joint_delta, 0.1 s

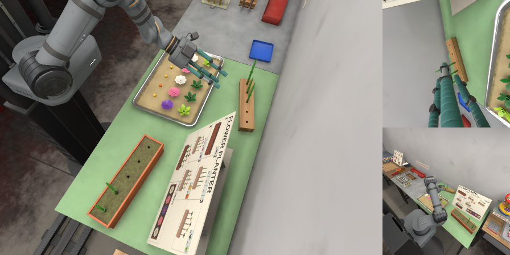R joints 33 -96 47 111 90 -60 51, 611 242 174, 87 4 -49, -40 -53 -75, 45. Torso joints 775. Base. Camera 715 -353 871, -15 45 -88, 93 37 3

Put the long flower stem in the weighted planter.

R507518532422399572450500 T505 B500500500
